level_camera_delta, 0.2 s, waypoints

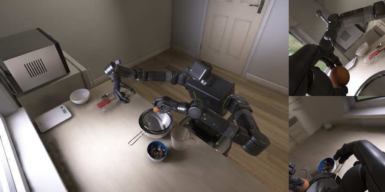R -116 662 749, 80 50 -35, -40 0 -92, 59, tips 15 10 125, 24 84 125, 6 84 126, -10 40 66, -22 39 59. L 39 721 705, -68 72 18, 59 67 -46, 37, tips 15 -19 124, 24 -71 125, 7 -71 125, -10 -41 59, -22 -41 53. Camera 1684, -4 66 75, 100 6 0

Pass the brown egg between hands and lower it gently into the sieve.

R499500501500500500501t500499500i500500500m500500500r500500500l500500500 L504524512470503484485t500493499i500504499m500503499r501500501l501501500
